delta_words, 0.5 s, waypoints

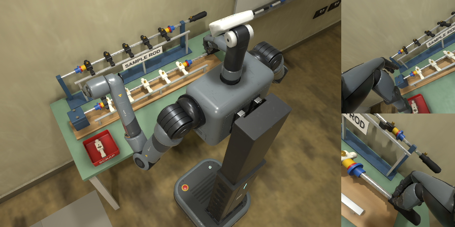R 174 1272 1248, 0 100 0, -58 0 82, 2, tips 16 37 124, 24 54 123, 6 58 124, -14 43 56. L -357 1018 726, 0 100 0, 63 0 -78, 96, tips 17 13 122, 29 -106 123, 6 -107 125, -18 -107 121. Base. Camera 1390, -4 85 53, 100 4 0

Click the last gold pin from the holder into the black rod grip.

R right 1 down 9 tipaway 0 close 2t501512496i500495499m500494498r500500500 L away 2 tipaway 0 B500500500
